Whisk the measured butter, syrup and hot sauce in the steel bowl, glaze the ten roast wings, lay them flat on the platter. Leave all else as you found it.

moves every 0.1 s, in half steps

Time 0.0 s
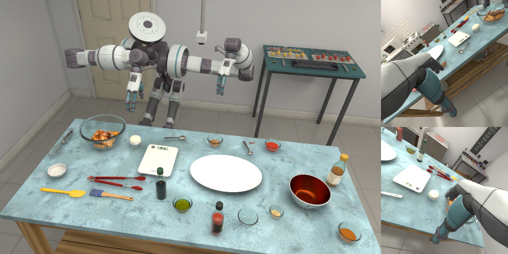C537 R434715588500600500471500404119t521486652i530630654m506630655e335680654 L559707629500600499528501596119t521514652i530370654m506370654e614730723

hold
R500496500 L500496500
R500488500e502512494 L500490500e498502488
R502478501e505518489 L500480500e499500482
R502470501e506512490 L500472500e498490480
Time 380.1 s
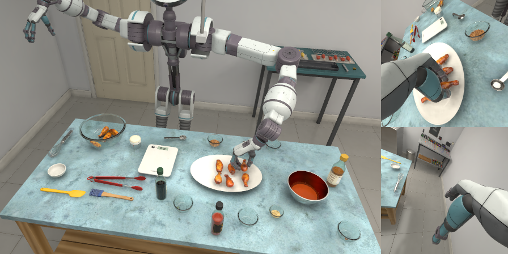C537 R290650664500600500446500416119t521486652i530630654m506630655e351656768 L579750503515599496599485499025t522467653i530424654m506419656e637650596

L500512500
hold
hold
L500500500
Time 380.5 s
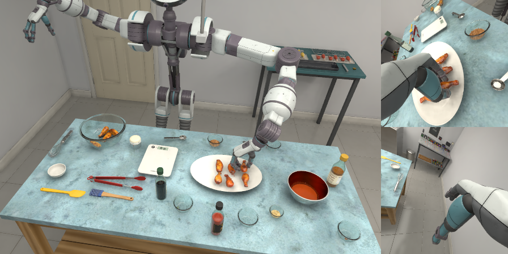C537 R289650664500600500446500416119t521486652i530630654m506630655e351656768 L579750503515599496599485499025t522467653i530424654m506419656e636651596

L500502500
L500508500e500494498
L500512500
L500514500
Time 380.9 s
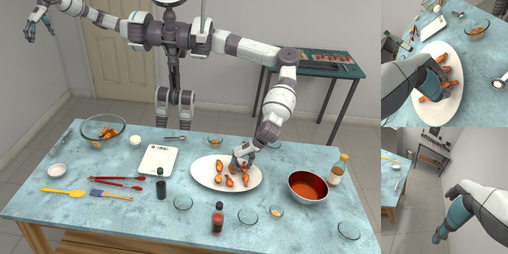C537 R290650664500600500446500416119t521486652i530630654m506630655e351656768 L579752503515599496599485499025t522467653i530424654m506419656e636650595

L500514500
hold
Lt499489498i499504499
Li499505499
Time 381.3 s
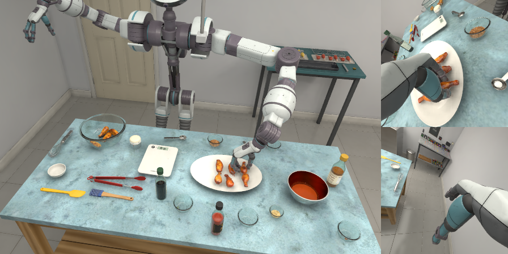C537 R289651664500600500446500416119t521486652i530630654m506630655e351656768 L579753503514599496599486500025t522467654i530424654m506419655e636650595

Lt499488497
hold
hold
hold
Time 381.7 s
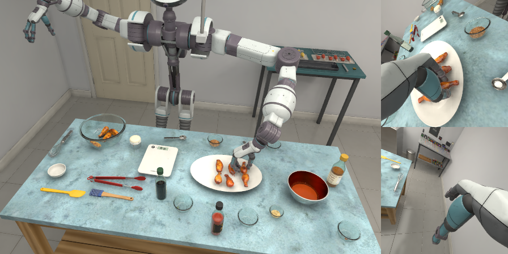C537 R289651664500600500446500416119t521486652i530630654m506630655e351656768 L579753503514599496599486500025t522467653i530425655m506419655e636651595

hold
L500508500t500490498i500504499m500504499
Lt500496499i500501499m500501499
Lt500501500i500499500m500499500
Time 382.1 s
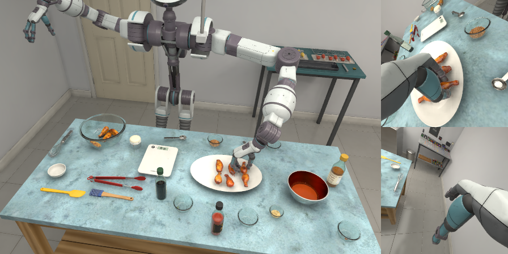C537 R289650664500600500446500416119t521486652i530630654m506630655e351656768 L579753503514599496599486500026t522468653i530424654m505420655e636651595

hold
Li500499500m500498500
Lt499500500i500499500
Lt500502499i500497500m500495500
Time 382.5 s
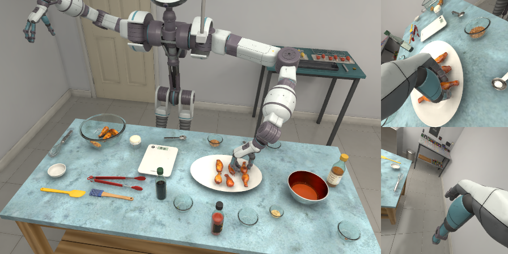C537 R289650664500600500446500416119t521486652i530630654m506630655e351656768 L579753503514599496599486500029t522471654i530423654m505419654e636651595

Lt500504499i500495500m500493501
Li500496500m500491501
Lm500491502
Lt500499500m500491502
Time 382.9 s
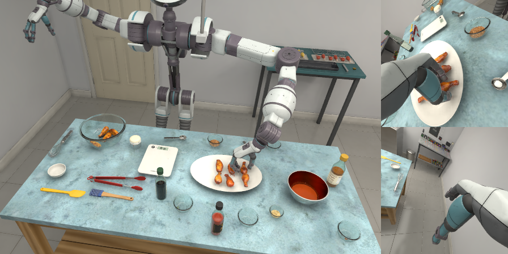C537 R290650664500600500446500416119t521486652i530630654m506630655e351656768 L580753503514599496599486500036t522474653i530419654m506416654e636651595

Lt500498500m500492502
L498504500t500497501m500492502
L496480501m500492502
L492452501
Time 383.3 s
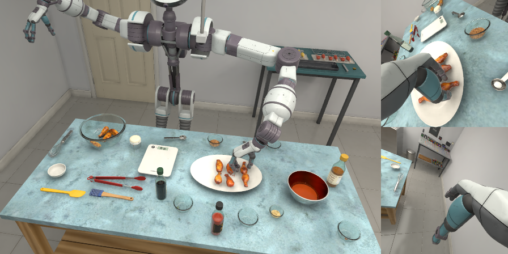C537 R290650664500600500446500416119t521486652i530630654m506630655e351656768 L579750503515599496599485499038t522471654i530419654m506408656e636650595

L474432504500502500500i500499500m500501500
L455432508t499499500i500496500m500505499
L419448513502504502500m500506498
L391464513502504502500e484488470
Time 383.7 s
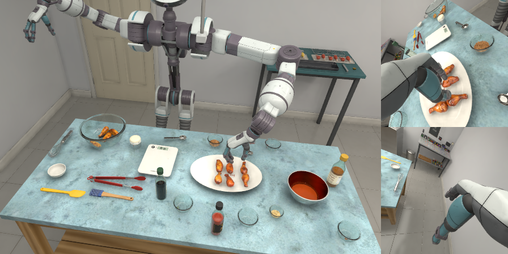C537 R290650664500600500446500416119t521486652i530630654m506630655e351656768 L567738505514599496599486497036t521470654i530415654m506413655e637648597

L371478516502506502500t500499499m500502499e476490457
L367478517503504504500e471492452
L365480519503504504500t500499500m500501500e466496448
L368478521503504504500e462494445
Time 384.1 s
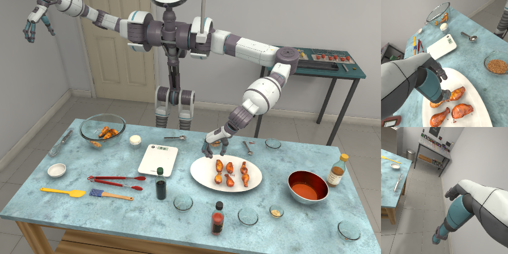C537 R289650664500600500446500416119t521486652i530630654m506630655e351656768 L540734508513599497599487495035t522469653i530415654m506414654e631646587

L368478521501506504500e455494440
L367480519501506504500e451494436
L367480519503506504500e446494435
L368480521503504506500e442494435
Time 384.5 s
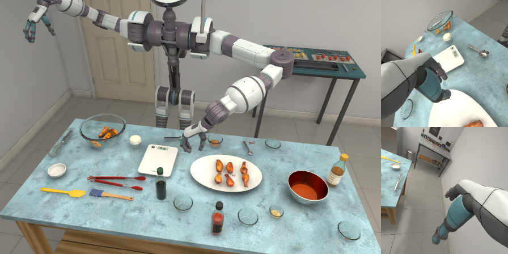C537 R290650664500600500446500416119t521486652i530630654m506630655e351656768 L514729512511599498599489490034t522469653i530415654m506415654e621645574

L368480525501504506500e439494438
L369484529501504504500e433494437
L369486532501506504500e426494436
L370490536503506504500e423494438
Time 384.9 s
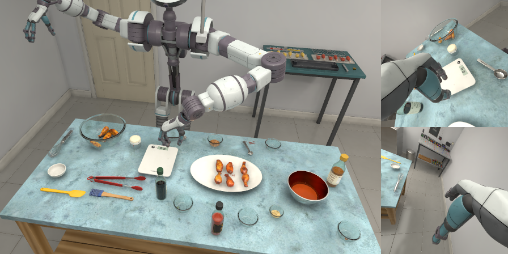C537 R290650664500600500446500416119t521486652i530630654m506630655e351656768 L487726518508600498599491487034t522469653i530415654m506415654e608643561

L370492540503506504500e419496441
L371490542503504504500e415494443
L373496546501504504500e412496446
L373498548501504504500e408496448
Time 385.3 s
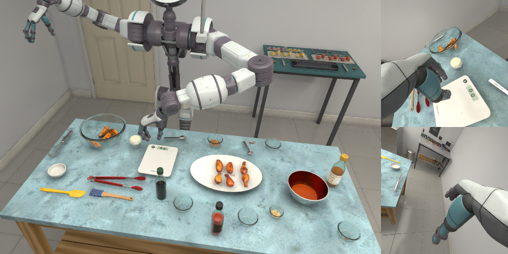C537 R289650664500600500446500416119t521486652i530630654m506630655e351656768 L461725527507600499598493484034t522469653i530415654m506415654e590642549

L374496550501506506500e403496453
L374496552e399498458
L376496552503504504500e393498460
L376498552503506504500e390500465
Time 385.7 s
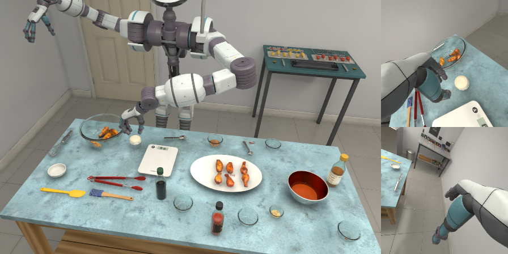C537 R290650664500600500446500416119t521486652i530630654m506630655e351656768 L435724537505600501598495480034t522469653i530415654m506415654e569641540

L374500550e387502469
L374498550501504506500e386502476
L374498552501504506500e382504482
L376498552501506504500e381506488
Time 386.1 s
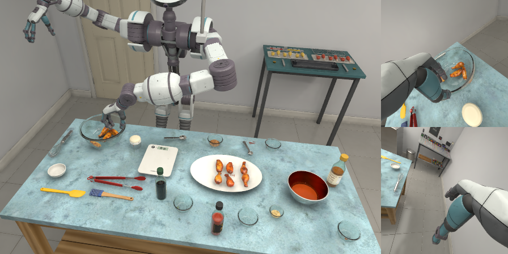C537 R290650664500600500446500416119t521486652i530630654m506630655e351656768 L409724548503600502597498477034t522469653i530415654m506415654e545641534

L374496550501506504500e378506495
L374500552503504504500e379510501
L378500549503504504500e383512504
L385498546501504504500e391510511
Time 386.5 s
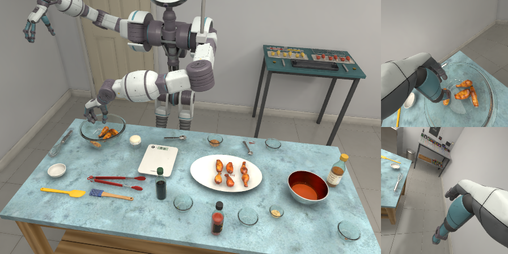C537 R289650664500600500446500416119t521486652i530630654m506630655e351656768 L384723558501600503596499474034t522469653i530415654m506415654e520643534

L404498538501504504500e411510512
L427496528
L461498513
L486500504
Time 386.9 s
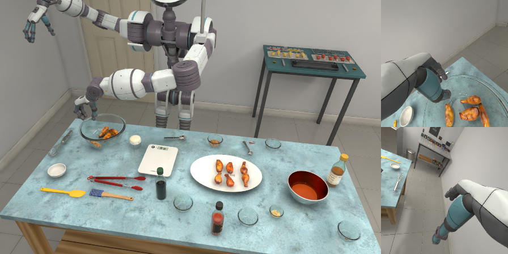C537 R289651664500600500446500416119t521486652i530630654m506630655e351656768 L371723563501600504596500472034t522469653i530415654m506415654e505644537

L501500496498500502500
hold
hold
hold
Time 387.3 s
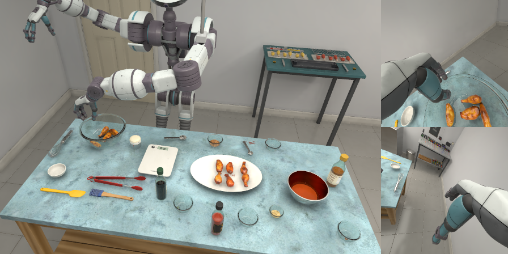C537 R290650664500600500446500416119t521486652i530630654m506630655e351656768 L372723563500600503596501472034t522469653i530415654m506415654e505644537

L523516491500492500500t500501500i500499500m500499500
L548534481498482498500t500505500i500495500m500495500
L569550472498474498500t500508500i500492500m500492500e553480491
L573554472498472498500t500509500i500492500m500492500
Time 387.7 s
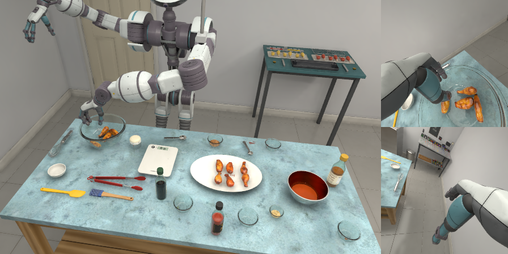C537 R289650664500600500446500416119t521486652i530630654m506630655e351656768 L381730559500600502599500485046t521475654i530409655m506409654e512643535

L571558472497474496500
L561564477497476496500
L540568484498484498500
L521570493498492498500e508538499
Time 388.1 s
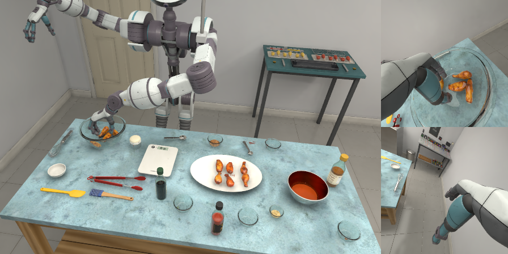C537 R290650664500600500446500416119t521486652i530630654m506630655e351656768 L392743555501600501600499499054t521479653i530405655m506405654e521645534

L508564497e494536501
L502552500e492530501
L500538500
L500528502
